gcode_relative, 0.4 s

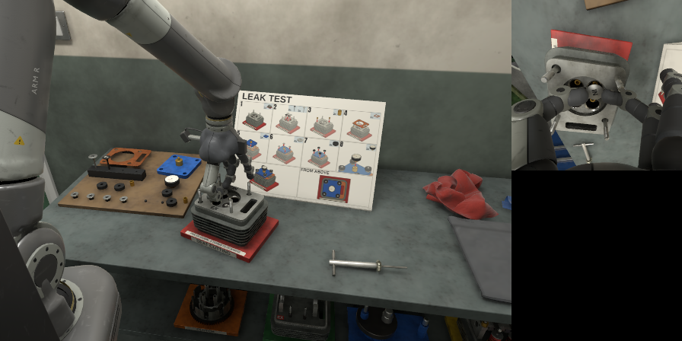R 432 -310 106, 0 0 -100, 85 -53 0, 17, tips 0 -24 158, 30 101 174, 0 17 160, -30 101 173. Base. Camera -328 -270 622, 85 -14 -52, -16 -99 0

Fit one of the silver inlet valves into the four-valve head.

G91 G1 X0.0 Y0.0 Z0.0 A0.0 B0.0 C0.0 S24.0
M100 (thumb) 0.0 -6.1 1.5
M100 (middle) 0.0 7.2 1.5
